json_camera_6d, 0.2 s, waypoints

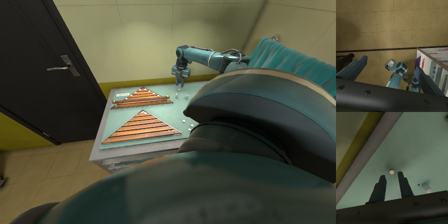R 80 -188 766, 0 67 75, 88 36 -32, 28. L -486 360 34, -1 66 75, 13 -74 66, 110. Base. Head -51 48. Camera 503, 0 -67 -75
{"right": {"position": [0.080, -0.188, 0.766], "rotation": [0.483, -0.651, 0.585, 0.875, 0.363, -0.319], "gripper": 0.028}, "left": {"position": [-0.486, 0.360, 0.034], "rotation": [-0.991, -0.105, 0.081, 0.132, -0.742, 0.658], "gripper": 0.110}, "base": [0.000, 0.000, 0.000], "head": [-0.891, 0.842]}

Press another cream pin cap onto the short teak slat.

{"right": {"position": [0.080, -0.187, 0.767], "rotation": [0.472, -0.660, 0.584, 0.881, 0.353, -0.314], "gripper": 0.028}, "left": {"position": [-0.486, 0.360, 0.034], "rotation": [-0.991, -0.105, 0.081, 0.132, -0.741, 0.658], "gripper": 0.110}, "base": [0.000, 0.000, 0.000], "head": [-0.891, 0.842]}
